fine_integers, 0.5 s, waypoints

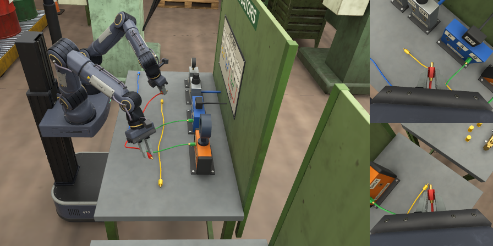R 441 -557 181, 28 -31 -91, -74 -67 0, 17. L 494 -84 181, 33 25 -91, 61 -79 0, 17. Base. Camera 516 -1434 1027, 6 79 -62, 100 -4 5
44109,-55676,18101,26577,-11800,5897,1667,49394,-8376,18126,-27875,-9443,-6017,1665,0,0,0

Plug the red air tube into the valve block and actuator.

55018,-47179,15851,29763,-4552,6578,0,56374,-10572,15896,-30029,-3436,-6586,0,-11,3,-2
